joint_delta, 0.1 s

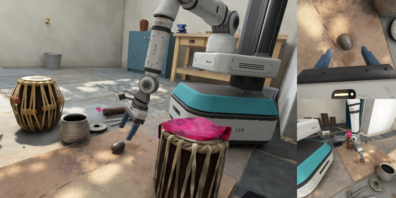R joints -32 78 93 -124 15 -47, 559 252 104, 36 -3 -93, 35 -92 16, 78. Torso joints 59. Camera 587 908 433, -16 -95 -26, -98 14 10

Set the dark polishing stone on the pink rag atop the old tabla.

R511547440531491458500
